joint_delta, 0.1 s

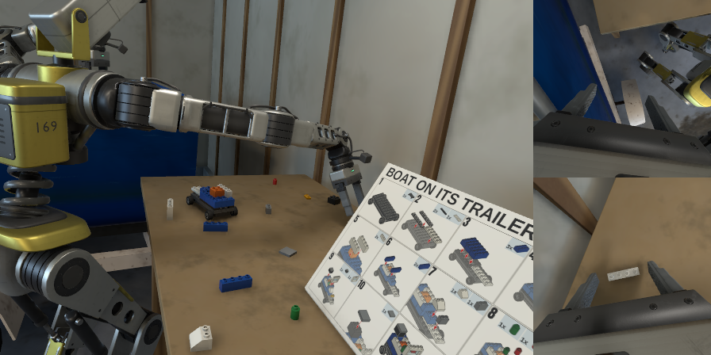R joints 80 51 -89 42 64 -81 93, 509 -606 56, -7 -45 -89, -99 14 0, 86. L joints 125 59 -87 121 123 -108 2, 310 222 312, 0 0 -100, -91 -42 0, 86. Torso joints 332. Base. Camera -548 -809 419, 87 41 -27, 45 -89 9

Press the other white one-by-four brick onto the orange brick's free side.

R500499499500498502502500 B500500500
